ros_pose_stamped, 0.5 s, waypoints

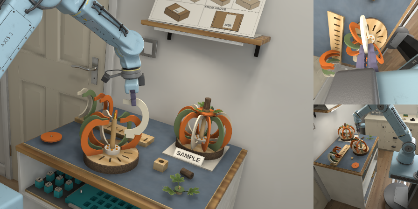R 605 -154 246, 10 -14 -98, -85 -52 -1, 5. Base. Camera -264 -664 610, 85 41 -34, 47 -87 12
pose: {position: {x: 0.6046, y: -0.1539, z: 0.2465}, orientation: {x: 0.869, y: -0.487, z: 0.077, w: 0.040}}
gripper: {position: 0.0048}
base: {forward: 0.0000, left: 0.0000, turn_left: 0.000}

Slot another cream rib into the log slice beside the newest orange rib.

pose: {position: {x: 0.6041, y: -0.1537, z: 0.1934}, orientation: {x: 0.864, y: -0.496, z: 0.076, w: 0.040}}
gripper: {position: 0.0000}
base: {forward: 0.0000, left: 0.0002, turn_left: 0.000}
